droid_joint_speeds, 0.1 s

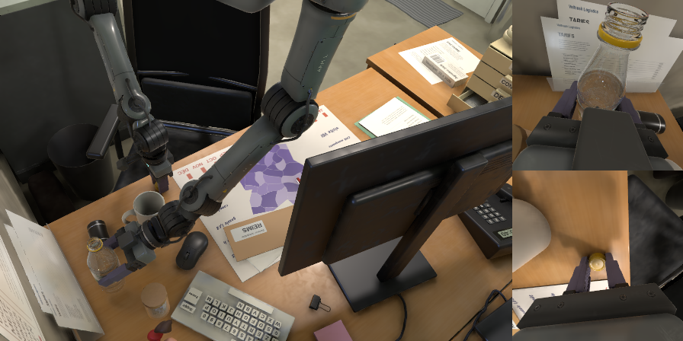R joints -5 25 -61 82 -13 -57 -83, 161 -110 745, 0 0 -100, -38 -92 0, 30. L joints 1 -3 -28 50 -3 13 -5, 464 -25 827, 78 -48 -41, -53 -85 0, 66. Torso joints 651. Base. Camera 676 448 1765, -55 -27 -79, -52 85 7

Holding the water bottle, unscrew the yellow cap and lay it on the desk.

[0.00, 0.00, 0.00, 0.00, 0.00, 0.00, 0.00, 0.38, 0.00, 0.00, 0.00, 0.00, 0.00, 0.00, 0.00, 0.40, 0.000, 0.000, 0.000, 0.00]
